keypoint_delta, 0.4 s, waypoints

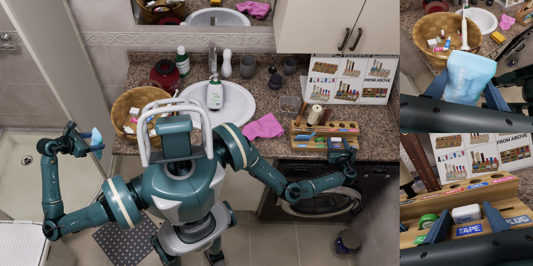R 613 1400 849, 5 21 98, 100 0 -5, 62. L -439 1195 736, 60 62 50, 64 0 -77, 61. Base. Camera 2327, -2 84 54, 100 2 0

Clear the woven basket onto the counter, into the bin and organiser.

R479467455500500500500500500 L500500500497500503503499497 B500500500
